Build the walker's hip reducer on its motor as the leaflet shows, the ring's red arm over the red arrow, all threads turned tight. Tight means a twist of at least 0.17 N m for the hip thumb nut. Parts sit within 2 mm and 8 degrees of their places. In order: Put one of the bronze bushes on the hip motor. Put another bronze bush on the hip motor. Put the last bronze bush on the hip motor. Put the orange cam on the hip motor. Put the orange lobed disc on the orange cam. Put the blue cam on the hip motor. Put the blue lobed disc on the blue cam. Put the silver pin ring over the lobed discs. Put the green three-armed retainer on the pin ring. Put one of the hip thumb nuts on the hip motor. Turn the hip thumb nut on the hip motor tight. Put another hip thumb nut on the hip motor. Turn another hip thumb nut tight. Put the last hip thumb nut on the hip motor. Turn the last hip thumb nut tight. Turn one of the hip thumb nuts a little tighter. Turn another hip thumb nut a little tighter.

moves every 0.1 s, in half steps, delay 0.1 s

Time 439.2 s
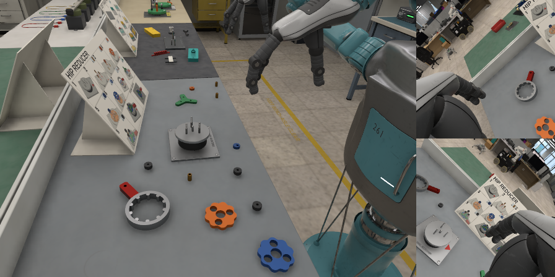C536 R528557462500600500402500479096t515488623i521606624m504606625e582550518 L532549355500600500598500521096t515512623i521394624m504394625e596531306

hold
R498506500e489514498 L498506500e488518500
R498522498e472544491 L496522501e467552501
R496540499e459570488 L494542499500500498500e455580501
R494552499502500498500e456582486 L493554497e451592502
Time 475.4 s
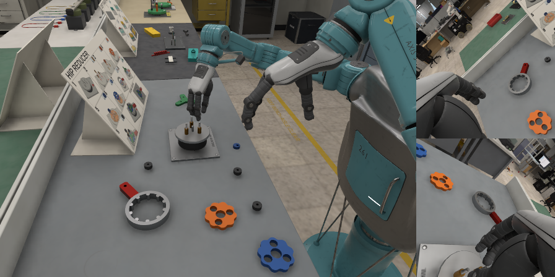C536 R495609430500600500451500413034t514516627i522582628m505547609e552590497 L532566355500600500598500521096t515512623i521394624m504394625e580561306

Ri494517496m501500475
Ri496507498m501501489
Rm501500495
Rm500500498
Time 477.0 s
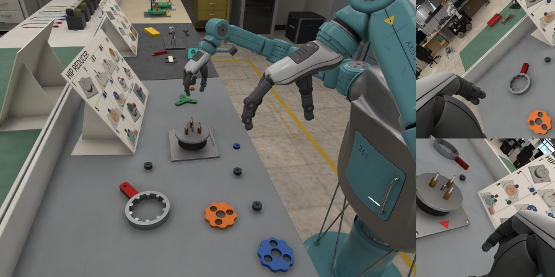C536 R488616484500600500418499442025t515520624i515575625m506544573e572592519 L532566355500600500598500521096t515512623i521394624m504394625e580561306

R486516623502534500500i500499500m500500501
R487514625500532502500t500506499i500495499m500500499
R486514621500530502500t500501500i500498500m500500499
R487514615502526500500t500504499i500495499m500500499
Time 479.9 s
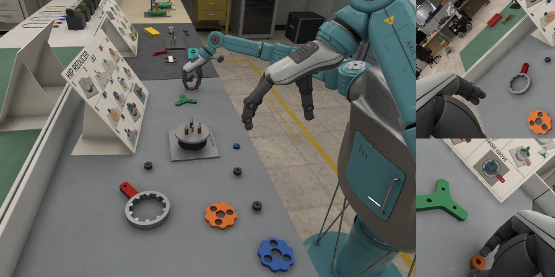C536 R483638532500600499402500479011t515529624i515566625m506544574e573596520 L532566355500600500598500521096t515512623i521394624m504394625e580561306

Rt501500500i500499500
Rt501504499i501495499m500500498
Rt501505498m500500497
Rt500507498i501493498m500500497
Rt500506499m500500497
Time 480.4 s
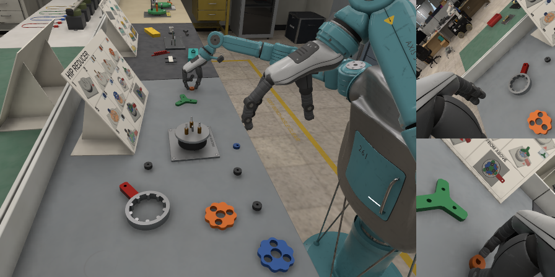C536 R483638532500600499402500479009t515530624i515564625m506544572e573596520 L532566355500600500598500521096t515512623i521394624m504394625e580561306

Rm500500497
Rm500500497
Rm500500497
R500498500
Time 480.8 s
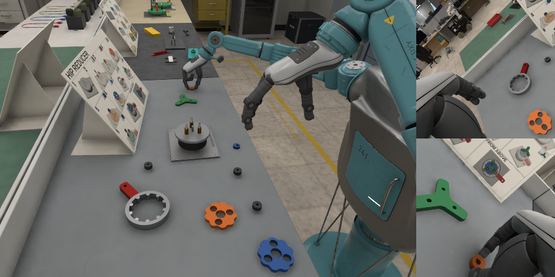C536 R483638532500600500402500479009t515530624i516564625m506544569e573596520 L532566355500600500598500521096t515512623i521394624m504394625e580561306

R501480496m500500497
R501460485
R503454454
R504460420
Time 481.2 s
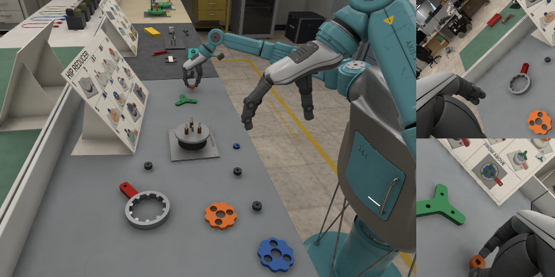C536 R483633531500600500402500479009t515530624i516563625m507544566e574595520 L532566355500600500598500521096t515512623i521394624m504394625e580561306

R505468395
R506474378500502500500
R507476372
R509476372e484490491
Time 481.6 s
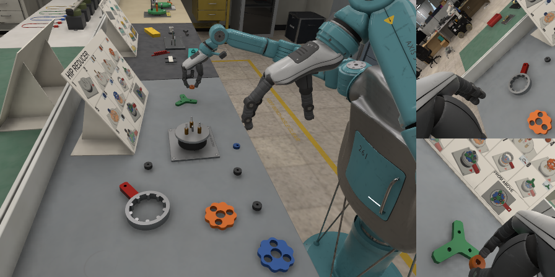C536 R484625506500600500402500480009t515530624i516563625m507544565e576594522 L532566355500600500598500521096t515512623i521394624m504394625e580561306

R507476372
R507476372
R507476372500502500500
R507476372
